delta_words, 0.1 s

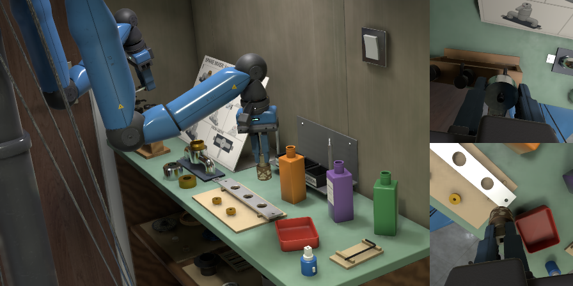R 52 624 1534, 4 100 2, 98 -4 -18, 11. L -276 564 2097, 16 97 19, 47 10 -88, 38. Base. Camera 801, -4 35 94, 99 10 0

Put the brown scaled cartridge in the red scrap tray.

R right 24 near 48 tipnear 1 ccw 7 close 11 L right 0 close 10 B500500500
